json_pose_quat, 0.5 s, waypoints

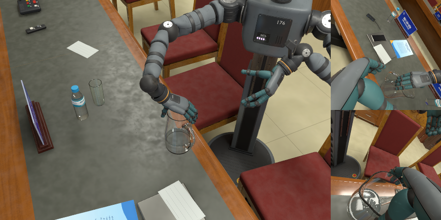R 445 -257 189, -9 -2 -100, -33 95 1, 96, tips 18 -14 122, 22 113 120, 5 107 124, -12 105 122, -27 101 104. L 375 -39 350, 8 -92 -39, -86 -26 43, 96, tips 15 12 123, 21 -106 124, 4 -106 125, -13 -107 122, -28 -104 102. Camera 1260 13 1101, -65 -26 -72, -36 93 -1
{"right": {"position": [0.445, -0.257, 0.189], "rotation": [0.044, 0.165, -0.985, 0.005], "gripper": 0.096, "thumb": [0.018, -0.014, 0.122], "index": [0.022, 0.113, 0.120], "middle": [0.005, 0.107, 0.124], "ring": [-0.012, 0.105, 0.122], "little": [-0.027, 0.101, 0.104]}, "left": {"position": [0.375, -0.039, 0.350], "rotation": [0.459, 0.734, -0.397, 0.305], "gripper": 0.096, "thumb": [0.015, 0.012, 0.123], "index": [0.021, -0.106, 0.124], "middle": [0.004, -0.106, 0.125], "ring": [-0.013, -0.107, 0.122], "little": [-0.028, -0.104, 0.102]}}

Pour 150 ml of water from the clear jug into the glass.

{"right": {"position": [0.444, -0.257, 0.187], "rotation": [0.048, 0.159, -0.986, 0.007], "thumb": [0.015, -0.029, 0.113], "index": [0.021, 0.125, 0.111], "middle": [0.004, 0.123, 0.115], "ring": [-0.012, 0.123, 0.111], "little": [-0.028, 0.119, 0.090]}, "left": {"rotation": [0.459, 0.734, -0.398, 0.305]}}
